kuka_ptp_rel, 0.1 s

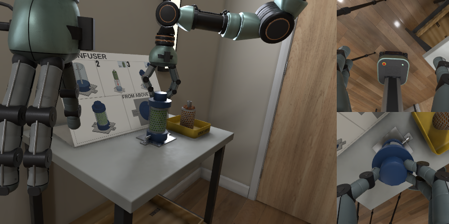R joints 9 30 83 30 -93 166, 461 -435 160, 0 0 -100, -98 -18 0, 35, tips 0 -27 145, 12 25 146, -12 25 146. L joints 57 -19 17 -11 -75 109, 622 30 187, 0 0 -100, 0 -100 0, 126, tips 0 75 145, 12 -74 147, -12 -74 147. Torso joints 925. Base. Camera 534 277 297, -14 -95 -27, -99 12 9

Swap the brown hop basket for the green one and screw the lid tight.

R: PTP_REL {A1 0.01, A2 0.03, A3 0.05, A4 0.03, A5 -0.06, A6 0.58}
R: GRIP(20.6)
R: SET_thumb({thumb_x 0.0, thumb_y -8.5, thumb_z 3.0})
R: SET_index({index_x 0.0, index_y 5.5, index_z 1.9})
R: SET_middle({middle_x 0.0, middle_y 6.0, middle_z 2.0})
L: PTP_REL {A1 0.03, A2 0.00, A3 -0.05, A4 0.01, A5 0.03, A6 0.00}
